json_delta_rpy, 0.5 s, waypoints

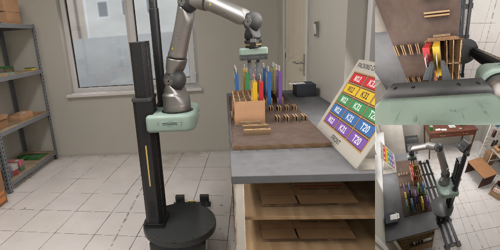R 418 -263 1070, 0 0 -100, -100 -1 0, 16. Base. Camera 317 -1681 1251, -13 96 -25, 99 12 -7

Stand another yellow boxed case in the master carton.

{"arm": {"position": {"x": -3.5, "y": 29.8, "z": 50.0}, "rotation": {"roll": -0.1, "pitch": -0.1, "yaw": -0.5}}, "base": {"forward": 0.0, "left": 0.8, "turn_left": 0.0}}
